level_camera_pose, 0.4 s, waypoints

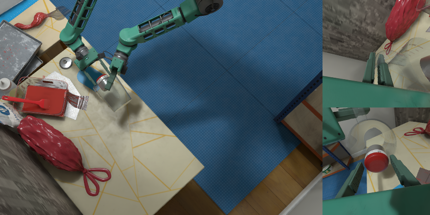R -291 1653 656, 60 24 -76, -80 11 -60, 72. L -252 1544 559, -38 18 -90, -10 97 24, 9. Base. Camera 1779, -1 95 30, 100 1 0
R427913414560524424420511440072 L437886390462518410490597524009 B500500500

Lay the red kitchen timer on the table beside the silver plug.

R428913412560525424420511441072 L437886390462519410490597524000
